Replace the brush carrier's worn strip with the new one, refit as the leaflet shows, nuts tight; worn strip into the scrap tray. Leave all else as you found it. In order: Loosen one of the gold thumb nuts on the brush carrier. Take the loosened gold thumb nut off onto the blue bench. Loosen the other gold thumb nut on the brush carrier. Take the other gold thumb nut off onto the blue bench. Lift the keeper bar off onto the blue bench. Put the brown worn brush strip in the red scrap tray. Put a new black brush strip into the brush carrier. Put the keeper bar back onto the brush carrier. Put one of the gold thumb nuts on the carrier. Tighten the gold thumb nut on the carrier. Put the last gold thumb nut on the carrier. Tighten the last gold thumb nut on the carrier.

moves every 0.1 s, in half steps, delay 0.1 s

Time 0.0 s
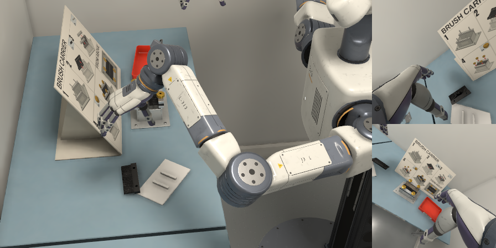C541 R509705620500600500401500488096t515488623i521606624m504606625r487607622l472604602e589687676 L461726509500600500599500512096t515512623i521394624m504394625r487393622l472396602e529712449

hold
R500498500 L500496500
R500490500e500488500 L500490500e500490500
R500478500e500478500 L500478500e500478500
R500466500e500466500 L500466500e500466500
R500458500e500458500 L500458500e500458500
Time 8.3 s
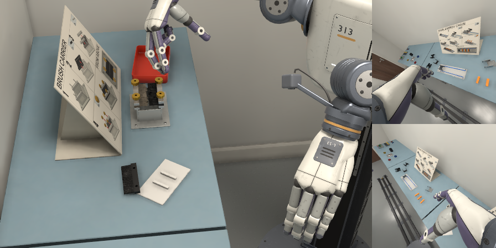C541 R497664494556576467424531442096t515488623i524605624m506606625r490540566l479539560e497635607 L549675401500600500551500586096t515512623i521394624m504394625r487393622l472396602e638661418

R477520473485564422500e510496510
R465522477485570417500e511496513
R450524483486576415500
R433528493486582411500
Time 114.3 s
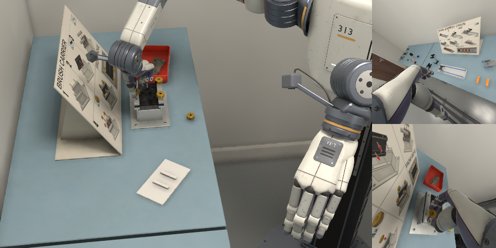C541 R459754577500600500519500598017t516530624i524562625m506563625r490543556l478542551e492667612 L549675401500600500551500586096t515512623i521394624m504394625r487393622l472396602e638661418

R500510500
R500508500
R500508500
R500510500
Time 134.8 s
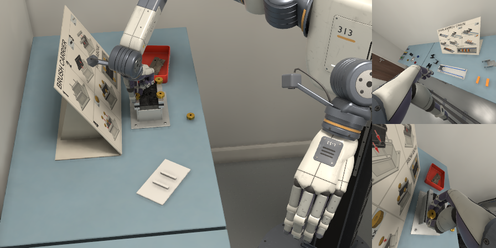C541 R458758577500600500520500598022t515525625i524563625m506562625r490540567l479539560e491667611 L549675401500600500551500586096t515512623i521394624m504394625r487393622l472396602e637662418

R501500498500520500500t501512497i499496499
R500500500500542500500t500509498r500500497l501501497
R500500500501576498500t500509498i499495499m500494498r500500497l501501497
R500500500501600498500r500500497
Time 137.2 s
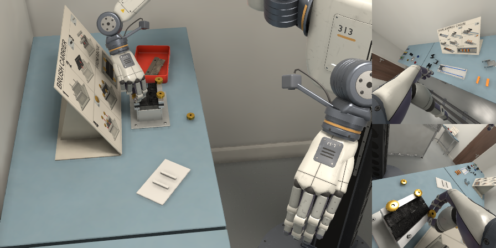C541 R459758577500600500553500415017t514530624i523562625m506562625r490543556l478542551e505665625 L549675401500600500551500586096t515512623i521394624m504394625r487393622l472396602e637662418

R500500503499594502500
R502500501499572502500
R502500501500550500500
R500500500500536500500
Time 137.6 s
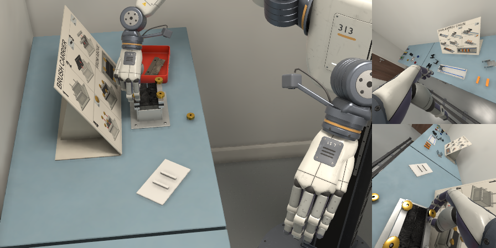C541 R459758577500600500483500401017t514531624i523563625m506563625r490543556l478542551e516660632 L549675401500600500551500586096t515512623i521394624m504394625r487393622l472396602e638661417

R500500500502532501500
R502500501502532501500
R502500501500538500500t502508498i500496499m500493497
R499500502500558500500t503509498
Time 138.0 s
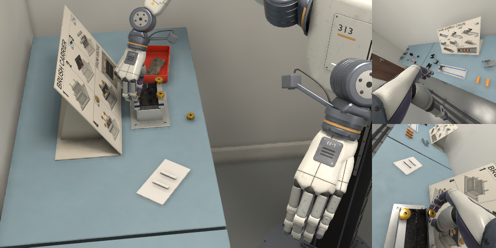C541 R459758577500600500459500409017t515531624i523563625m506562625r490543556l478542551e517654632 L549675401500600500551500586096t515512623i521394624m504394625r487393622l472396602e638661417

R500500500500580500500t503512497i499494499m500491497
R500498500500592500500t502513496
R500500500499592502500
R500500500502590501500m499491496e445462437
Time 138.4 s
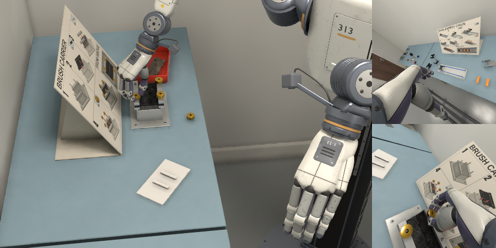C541 R459758577500600500425500434017t516531624i524563625m506562625r490543556l478542551e512642625 L549675401500600500551500586096t515512623i521394624m504394625r487393622l472396602e638661417

R500500500502586501500t502512496i499495498m499492496
R500502503503578500500t503510498i499496499m499493497
R500500503501568498500t504509498i499497499m500494498
R500500503501556498500t505510498
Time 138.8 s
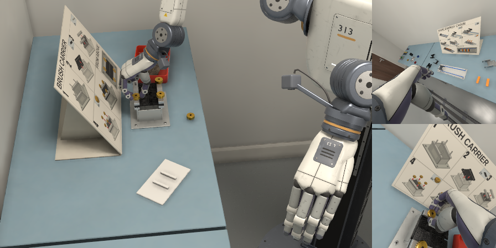C541 R459758577500600500400500492017t514530624i524562625m506562625r490543556l478542551e502638615 L549675401500600500551500586096t515512623i521394624m504394625r487393622l472396602e638662417

R502500501500548500500t505512497i499495498m500494497
R500500497500544500500t505513496i499493497
R498500496500540500500t505513496i499491497
R500500497500536500500t507513496m500495498
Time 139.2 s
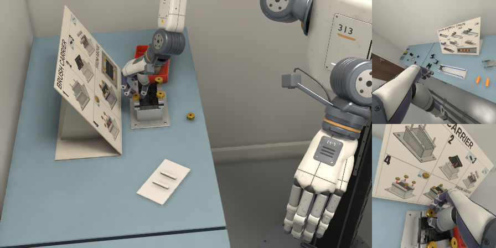C541 R459758578500600500406500535016t513531624i524563625m506560624r490543556l478542551e499642613 L549675401500600500551500586096t515512623i521394624m504394625r487393622l472396602e637662418

R500500497500534500500i498492498
R497500498500532500500
R497500498500528500500
R496500495500522500500
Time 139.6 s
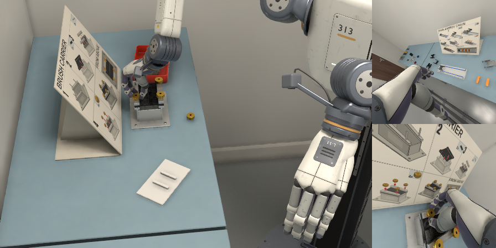C541 R459758578501600500416500555015t512531623i525564625m506559624r490543556l478542551e497645612 L549675401500600500551500586096t515512623i521394624m504394625r487393622l472396602e638662417

R496500495500514500500t509513496i498490497m500498499
R495500496500510500500
R495500496499508502500
R495498496499508502500
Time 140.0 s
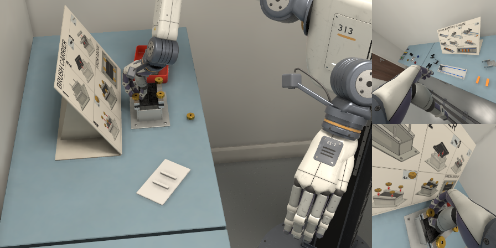C541 R459758578501600501426500567015t513531623i524564625m506558624r490543556l478542551e495647612 L549675401500600500551500586096t515512623i521394624m504394625r487393622l472396602e638662417

R495500496500508500500
R495500496500514500500
R495500496499518502500t508513496
R495500496499514502500
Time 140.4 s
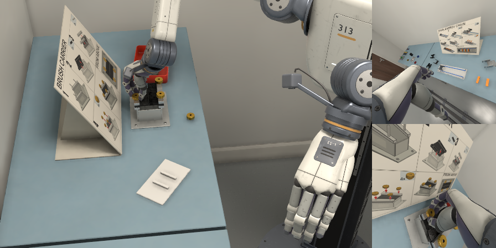C541 R459758578501600501431500573015t514531624i524564625m506559624r490543556l478542551e495648611 L549675401500600500551500586096t515512623i521394624m504394625r487393622l472396602e638662417

hold
hold
R494500498499510502500
R492500497499522502500t509513496
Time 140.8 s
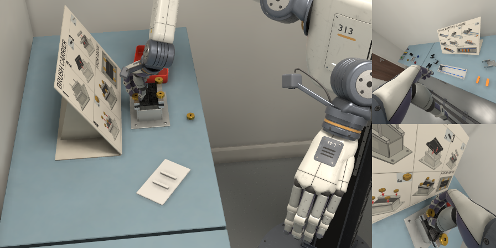C541 R459758578501600501436500577015t514531624i524564625m506559624r490543556l478542551e494650611 L549675401500600500551500586096t515512623i521394624m504394625r487393622l472396602e638662417

R492500497499528502500
R492500497499528502500
R492500497500528500500
R492500497500526500500
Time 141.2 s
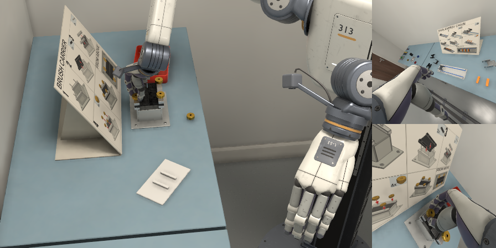C541 R459758578500600500450500587016t514531624i524563625m506559624r490543556l478542551e493652610 L549675401500600500551500586096t515512623i521394624m504394625r487393622l472396602e638662417

R492500497499516502500
R491500498499506502500
hold
hold
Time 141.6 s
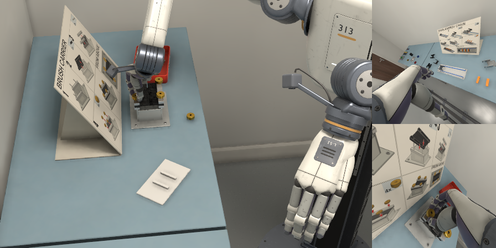C541 R459758577501600500461500592016t513530624i524563625m506559624r490543556l478542551e492654610 L549675401500600500551500586096t515512623i521394624m504394625r487393622l472396602e638662417

R498502499500500500500
hold
Rt510514496i497489496m500498500
hold
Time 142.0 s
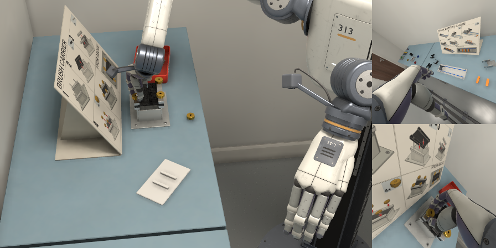C541 R460758578501600501461500592015t514531623i524564625m506559624r490543556l478542551e492654609 L549675401500600500551500586096t515512623i521394624m504394625r487393622l472396602e638662417

R500500500500500500500
hold
Rt508513496i499489496m500497498
hold
Rt507512497i499490497
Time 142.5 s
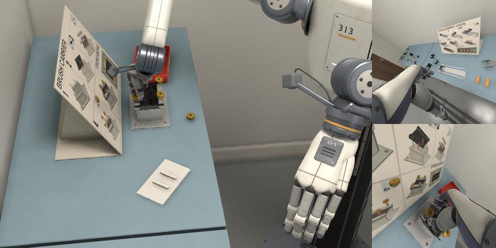C541 R460758578501600501461500592014t516531624i523564625m506556623r490543556l478542551e492654610 L549675401500600500551500586096t515512623i521394624m504394625r487393622l472396602e638662417

R492500497t503506499i499495499m500500501
R488498496498500503500t500499500i499500500m500501501
R485498497t500498500i499502500m500504501
Rt501496500i500504500m500506501
Rt502495500i500506500m500511501r500498502l500499502
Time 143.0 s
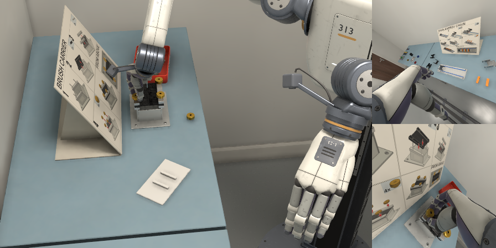C541 R459758578500600500461500592018t514529624i523565625m506557623r490543556l478542551e492654610 L549675401500600500551500586096t515512623i521394624m504394625r487393622l472396602e638662417

Rt501495500i501503500m501512501r500499504l500499503
Rt500497500r500497505l501497504
Rt500499500m501503500r500499506l501499505
R502498501m500499500
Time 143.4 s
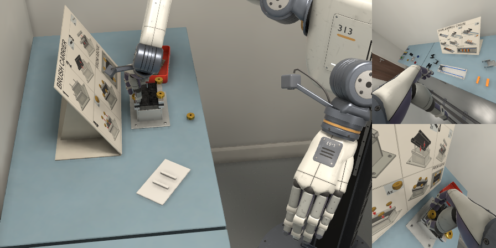C541 R458758577500600500461500592032t515523624i524570625m506571625r490541559l478540554e492654610 L549675401500600500551500586096t515512623i521394624m504394625r487393622l472396602e638662417

Rr500500504l500500503
R500494500
R500486500r500500502l500500502
R500476500
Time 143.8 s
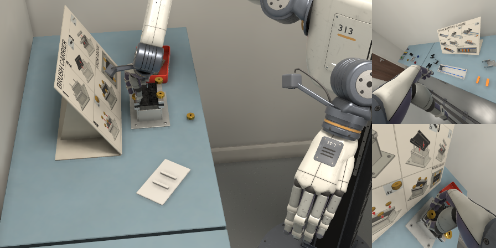C541 R458757577500600500461500592031t515523624i524569625m506570625r490540564l479539558e492654610 L549675401500600500551500586096t515512623i521394624m504394625r487393622l472396602e638662417

R500468500r500500501
R507468500500482500500
R518472499500450500500
R529480501500422500500
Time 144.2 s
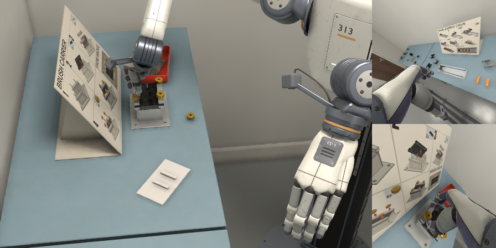C541 R459751577500600500457500590031t515523624i524569625m506570625r490540566l478540559e495650612 L549675401500600500551500586096t515512623i521394624m504394625r487393622l472396602e638662417

R534488501500406500500
R539494501500398500500
R538498498500394500500
R538500498500396500500
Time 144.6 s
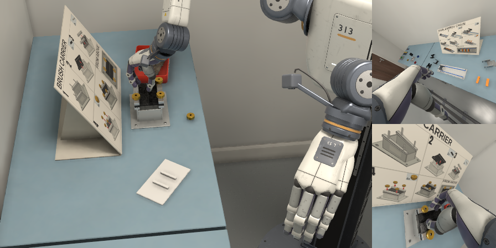C541 R465748577500600500412500547031t515523624i524569625m506570625r490540566l478540559e504636615 L549675401500600500551500586096t515512623i521394624m504394625r487393622l472396602e638662417

R537502500498396499500
R537504500498396499500
R539506501498394499500
R540508502498396499500
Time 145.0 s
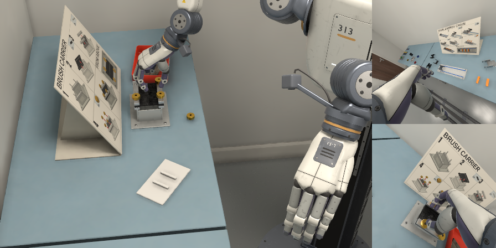C541 R472748577500600500401500483031t515523624i524569625m506570625r490540566l478540559e515629620 L549675401500600500551500586096t515512623i521394624m504394625r487393622l472396602e638662417

R539510504500396500500
R538512503500396500500
R536514502498396499500
R534516501498396499500
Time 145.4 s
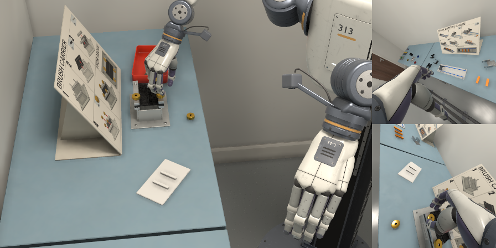C541 R481750577500600501448500415031t515523624i524569625m506570625r490540566l478540559e532640634 L549675401500600500551500586096t515512623i521394624m504394625r487393622l472396602e638662417

R534516501498394499500
R533518499501396498500e458546496
R532522497501396498500
R534528498501398498500
